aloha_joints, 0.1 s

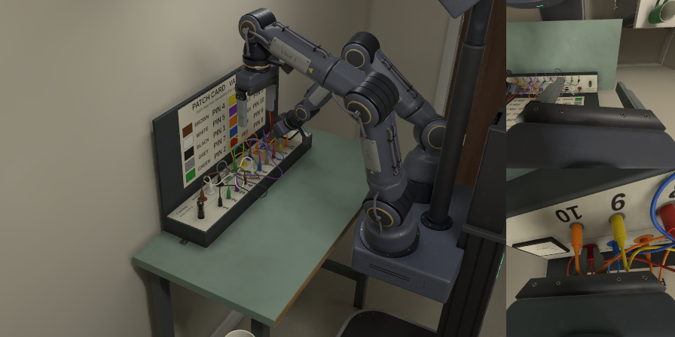R joints -26 54 -38 98 8 -6 7, 633 -224 80, 66 -13 -74, 19 98 0, 11. L joints -3 7 9 66 -22 109 -2, 398 292 463, 1 1 -100, 12 99 1, 100. Torso joints 517. Base. Camera -249 1397 1110, 43 -73 -53, -86 -51 0
[-0.051, 0.125, 0.151, 1.161, -0.391, 1.901, -0.041, 0.91, -0.453, 0.937, -0.660, 1.714, 0.142, -0.105, 0.122, 0.10, 0.517, 0.000, 0.000, 0.000]

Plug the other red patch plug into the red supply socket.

[-0.052, 0.124, 0.152, 1.158, -0.391, 1.904, -0.041, 0.91, -0.455, 0.922, -0.660, 1.702, 0.136, -0.056, 0.117, 0.00, 0.516, 0.000, 0.000, 0.000]
